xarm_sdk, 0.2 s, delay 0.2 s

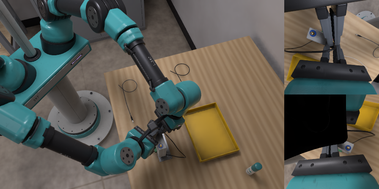R 756 -41 146, 8 82 -57, 99 -10 0, 2. L 765 -4 129, -19 -41 -89, -91 42 0, 13. Camera 931 -278 939, -33 38 -87, 82 58 -6
right.set_servo_cartesian([755.7, -41.3, 145.6, 179.9, -55.2, 84.2])
right.set_gripper_position(20)
left.set_servo_cartesian([765.4, -4.4, 129.3, -179.8, -27.0, -114.8])
left.set_gripper_position(119)

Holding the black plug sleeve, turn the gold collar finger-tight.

right.set_servo_cartesian([755.8, -41.6, 145.6, 180.0, -55.1, 84.1])
right.set_gripper_position(3)
left.set_servo_cartesian([751.0, -3.9, 130.0, -179.8, -27.1, -72.7])
left.set_gripper_position(120)
